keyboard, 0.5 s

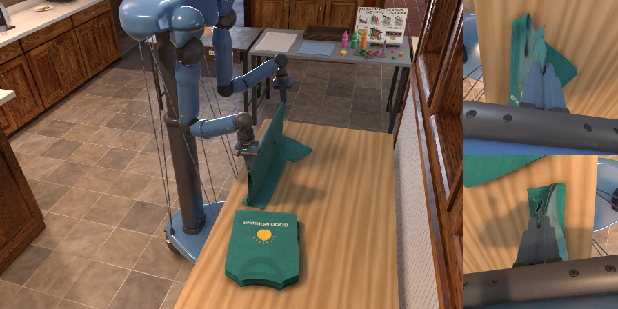R 36 999 1295, 10 99 -3, -95 11 31, 4. L 247 999 1895, 11 99 -4, 94 -12 -31, 5. Base. Camera 2034, -3 58 81, 100 4 0

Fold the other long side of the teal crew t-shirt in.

R> d26 f29 s9 j1 x4 L> d26 f29 s8 i1 j2
